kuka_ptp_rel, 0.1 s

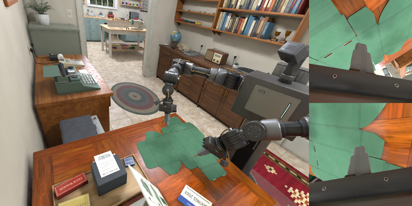R joints 93 70 -95 106 -61 10 131, 516 -401 63, 25 40 -88, 1 -91 -42, 0. L joints 108 -2 -125 84 -23 15 -139, 561 -126 76, 8 -50 -86, 53 -71 46, 0. Torso joints 594. Base. Camera 1151 62 668, -62 -59 -52, -73 67 13

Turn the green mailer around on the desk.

R: PTP_REL {A1 -1.16, A2 -0.06, A3 -0.19, A4 -0.18, A5 1.05, A6 -0.60, A7 -0.45}
L: PTP_REL {A1 -2.37, A2 -0.10, A3 -0.03, A4 -2.35, A5 1.32, A6 -0.67, A7 -0.03}
